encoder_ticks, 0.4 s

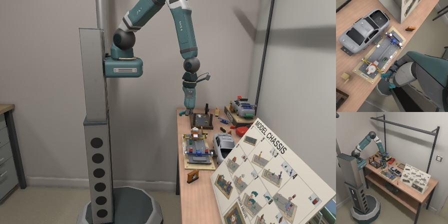R joints 41 41 123 20 65, 363 -218 185, 13 61 -78, -25 -74 -62, 3, tips 15 37 124, 21 54 125, 5 56 125. Torso joints 835. Base. Camera 33 -1252 539, 20 93 -32, 98 -20 3
2519,2516,3443,2271,2782,3,15,37,124,21,54,125,5,56,125,835,0,0,2048

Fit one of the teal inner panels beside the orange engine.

2510,2596,3352,2416,3079,0,17,55,118,20,42,120,5,50,122,835,0,0,2048
